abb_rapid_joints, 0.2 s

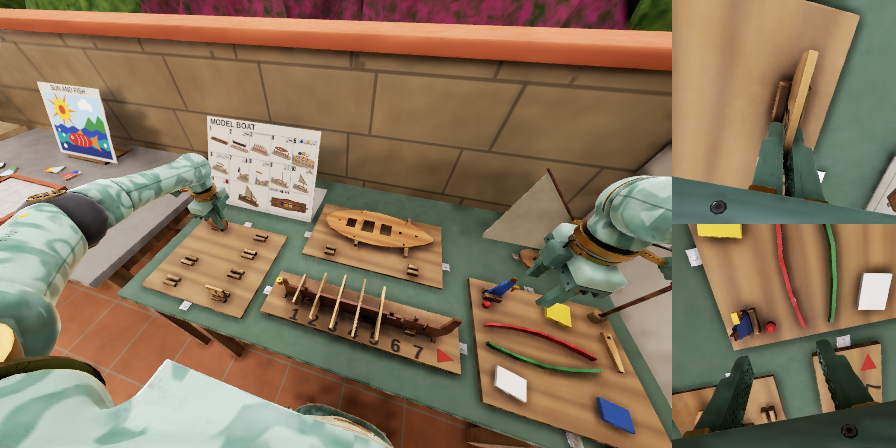R joints 98 59 -99 109 119 -99 -11, 453 -295 169, 0 0 -100, -100 -2 0, 55. L joints 68 55 -75 52 108 -86 -69, 510 535 26, 0 1 -100, 100 1 0, 4. Torso joints 347. Base. Head 17 47. Camera 139 24 571, 65 20 -73, 29 -96 0
T_ROB_R: MoveAbsJ [98.5,58.9,-99.4,108.8,118.7,-99.0,-10.8], vmax, fine, tool0;
T_ROB_R: g_MoveTo 54.8;
T_ROB_L: MoveAbsJ [67.5,55.3,-75.4,51.6,107.8,-86.4,-68.9], vmax, fine, tool0;
T_ROB_L: g_MoveTo 4.3;
Set_torso [346.8];
Set_base [0.0,0.0,0.0];
Set_head [17.1,47.2];

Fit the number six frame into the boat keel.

T_ROB_R: MoveAbsJ [98.5,59.0,-99.4,108.9,118.7,-99.0,-10.7], vmax, fine, tool0;
T_ROB_L: MoveAbsJ [68.6,56.5,-75.2,53.6,108.4,-88.2,-67.3], vmax, fine, tool0;
T_ROB_L: g_MoveTo 0.3;
Set_base [0.2,-0.1,0.0];
